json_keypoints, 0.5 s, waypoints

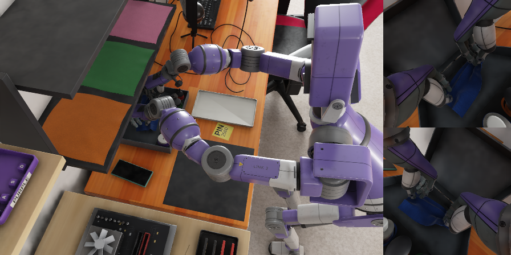R 725 -157 57, 2 4 -100, 98 21 3, 0, tips 16 51 119, 19 56 125, 4 55 124, -13 51 122. L 735 -39 42, 3 -4 -100, -96 27 -4, 8, tips 15 -39 124, 23 -63 126, 5 -63 125, -13 -69 124. Base. Camera 363 683 1128, 14 -56 -82, -97 -23 -1
{"right": {"points": [722.3, -161.2, 176.8, 715.4, -158.9, 56.6, 735.0, -154.8, 57.3], "thumb": [15.6, 51.1, 118.8], "index": [19.3, 56.0, 124.9], "middle": [3.8, 54.6, 123.7], "ring": [-12.6, 51.0, 122.0]}, "left": {"points": [731.2, -34.5, 161.7, 721.6, -34.9, 41.3, 748.8, -42.7, 42.5], "thumb": [15.4, -39.4, 124.0], "index": [22.9, -62.8, 126.2], "middle": [5.2, -62.6, 125.1], "ring": [-13.3, -68.9, 123.6]}, "base": [0.0, 0.0, 0.000]}

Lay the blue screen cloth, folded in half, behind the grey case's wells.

{"right": {"points": [722.3, -161.2, 176.8, 715.4, -159.0, 56.6, 735.0, -154.9, 57.2], "thumb": [20.0, 71.7, 106.3], "index": [20.0, 35.5, 115.1], "middle": [4.7, 46.3, 119.8]}, "left": {"points": [716.7, -38.1, 169.2, 689.8, -33.6, 48.1, 751.4, -51.2, 50.7], "thumb": [15.4, -17.1, 124.9], "index": [20.7, -76.5, 125.4], "middle": [4.8, -75.7, 125.8], "ring": [-12.2, -76.6, 121.4]}, "base": [0.0, 0.1, 0.000]}
